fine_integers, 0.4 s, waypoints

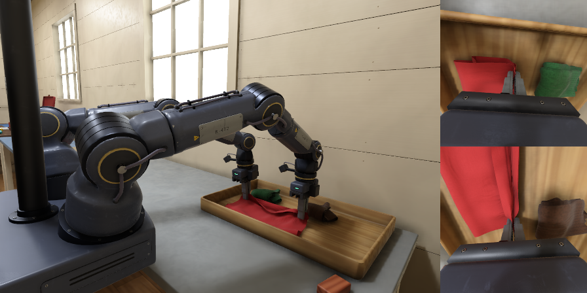R 658 -295 840, 0 0 -100, 100 0 0, 4. L 657 -58 840, 8 -4 -100, 100 0 8, 4. Base. Camera -134 -660 1208, 71 68 -17, 69 -72 3
65777,-29517,83974,22243,22182,7,360,65740,-5784,84036,21617,21574,389,356,0,0,0

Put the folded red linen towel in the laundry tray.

66722,-29507,84104,22234,22194,9,3160,66650,-5710,84138,21391,21340,560,3156,-8,10,-1
